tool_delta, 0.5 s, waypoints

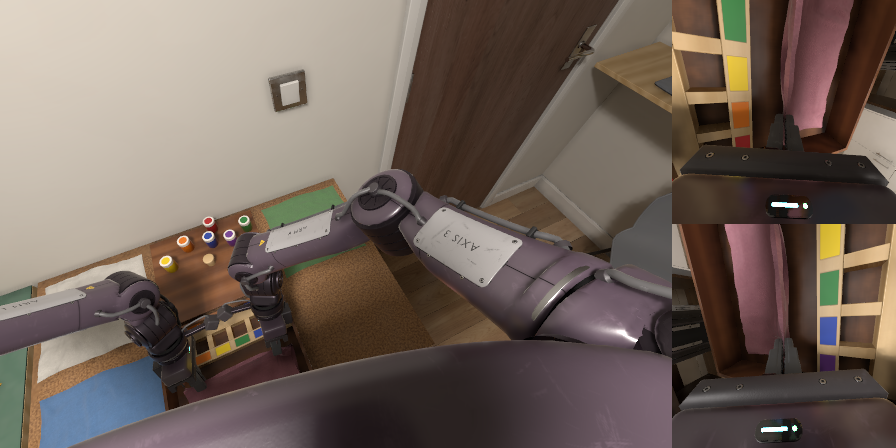R -138 760 145, 4 89 -46, -39 44 81, 2. L -299 760 71, 19 90 -39, 39 -43 -81, 3. Base. Camera 799, 0 84 54, 100 0 0

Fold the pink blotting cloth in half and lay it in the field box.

R500513503504501501503 L500488503496500500499 B500500500
